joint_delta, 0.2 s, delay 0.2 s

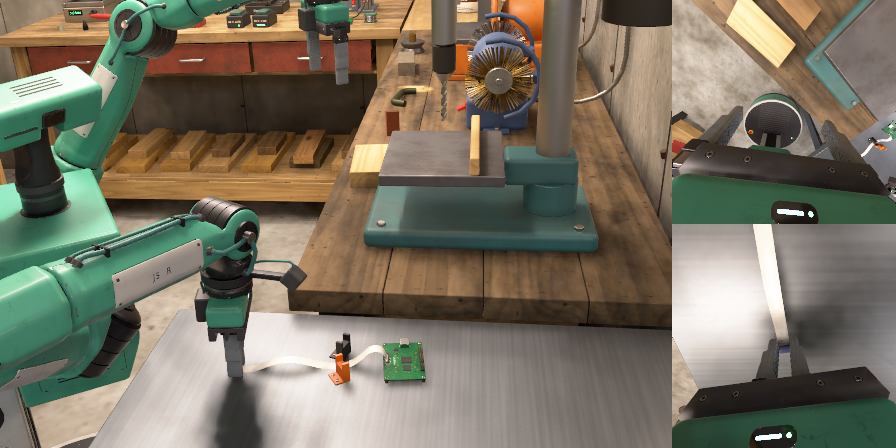R joints 42 129 -18 142 133 -86 53, 243 -396 12, -3 2 -100, -41 -91 0, 15. L joints 148 -5 -134 45 -20 108 -143, 574 -6 292, 0 0 -100, 0 -100 0, 110. Torso joints 302. Camera 45 -1264 637, 35 83 -43, 91 -41 -6

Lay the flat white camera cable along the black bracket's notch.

R500509533477532472492496
